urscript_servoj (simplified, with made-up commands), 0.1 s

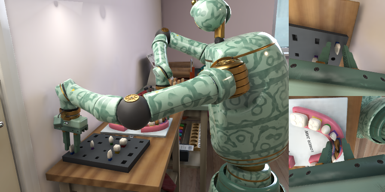R joints 132 12 -118 126 118 -68 22, 370 -35 51, 0 0 -100, -98 -19 0, 26. L joints 92 40 -71 72 111 -111 -31, 651 301 45, 9 0 -100, 99 -13 9, 30. Torso joints 188. Base. Camera 191 987 432, 25 -93 -26, -97 -24 -5
right: servoj([2.2963, 0.2126, -2.0638, 2.1920, 2.0667, -1.1874, 0.3803])
right: rq_move(196)
left: servoj([1.6014, 0.6973, -1.2463, 1.2632, 1.9305, -1.9394, -0.5490])
left: rq_move(184)
set_torso([0.188])
set_base([0.000, 0.000, 0.0000])

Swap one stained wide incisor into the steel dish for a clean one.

right: servoj([2.2972, 0.2124, -2.0627, 2.1923, 2.0691, -1.1880, 0.3802])
right: rq_move(255)
left: servoj([1.6008, 0.6982, -1.2449, 1.2643, 1.9322, -1.9411, -0.5571])
left: rq_move(254)
set_base([0.000, 0.000, 0.0002])
